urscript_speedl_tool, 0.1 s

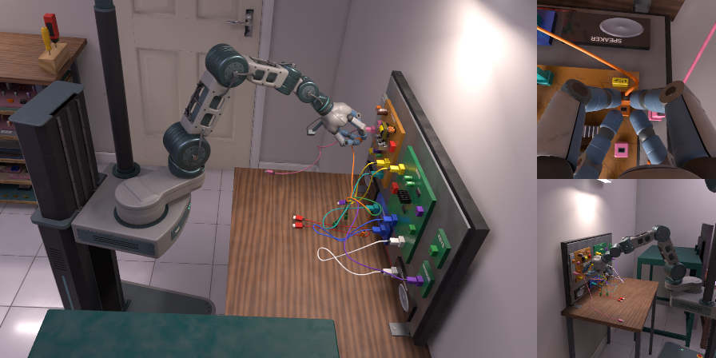R 379 812 1280, 78 62 3, 38 -52 77, 20, tips 0 -19 156, 17 0 155, 0 20 157, -19 0 158. Base. Camera 1068, 6 62 78, 100 -9 0

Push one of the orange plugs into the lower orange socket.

speedl(in_tool([-0.026, 0.021, 0.019, 0.02, -0.06, 0.00]), a=5)
rq_move(248)
set_thumb([0.000, 0.000, 0.000])
set_index([0.000, 0.000, 0.000])
set_middle([0.000, 0.000, 0.000])
set_ring([0.000, 0.000, 0.000])
set_base([0.000, 0.000, 0.00])
